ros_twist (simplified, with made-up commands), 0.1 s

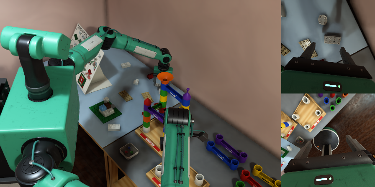R 485 -129 368, 0 0 -100, 0 -100 0, 110. L 578 660 73, -1 -1 -100, 97 -24 0, 79. Base. Camera 308 -762 1234, 7 75 -65, 100 -8 2

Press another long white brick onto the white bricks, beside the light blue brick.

right_twist: {linear: {x: 0.000, y: 0.000, z: 0.000}, angular: {x: 0.00, y: 0.00, z: 0.00}}
right_gripper: {position: 0.110}
left_twist: {linear: {x: 0.047, y: 0.019, z: -0.066}, angular: {x: 0.00, y: 0.00, z: 0.32}}
left_gripper: {position: 0.079}
cmd_vel: {linear: {x: 0.000, y: 0.000}, angular: {z: 0.00}}
